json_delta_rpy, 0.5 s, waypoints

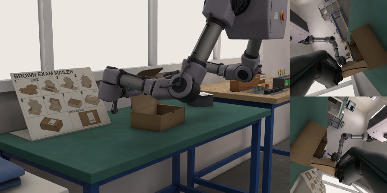R 497 -148 972, 62 77 -18, -75 64 17, 0, tips 14 41 122, 21 53 124, 5 56 124, -12 59 122, -29 54 110. L 494 146 971, 63 -75 -18, 73 66 -16, 0, tips 14 -41 123, 21 -52 124, 5 -56 124, -12 -58 121, -29 -53 110. Base. Camera -460 1498 1221, 54 -83 -16, -84 -55 0

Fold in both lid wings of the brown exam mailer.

{"right": {"position": {"x": -13.7, "y": 12.4, "z": -1.0}, "rotation": {"roll": 0.4, "pitch": 0.2, "yaw": -21.3}, "thumb": {"thumb_x": 5.7, "thumb_y": 28.9, "thumb_z": -15.2}, "index": {"index_x": -0.9, "index_y": -15.3, "index_z": -7.3}, "middle": {"middle_x": 0.0, "middle_y": -9.0, "middle_z": -4.2}, "ring": {"ring_x": -0.1, "ring_y": -4.5, "ring_z": -1.8}, "little": {"little_x": 0.4, "little_y": 0.0, "little_z": 0.0}}, "left": {"position": {"x": -13.6, "y": -13.2, "z": 0.0}, "rotation": {"roll": -0.5, "pitch": -0.3, "yaw": 21.0}, "grip": 0.01, "thumb": {"thumb_x": 5.7, "thumb_y": -31.5, "thumb_z": -17.5}, "index": {"index_x": -1.0, "index_y": 15.7, "index_z": -7.9}, "middle": {"middle_x": 0.0, "middle_y": 9.2, "middle_z": -4.6}, "ring": {"ring_x": -0.1, "ring_y": 5.3, "ring_z": -1.8}, "little": {"little_x": -0.2, "little_y": 0.1, "little_z": 0.0}}, "base": {"forward": 0.2, "left": 0.0, "turn_left": 0.0}}
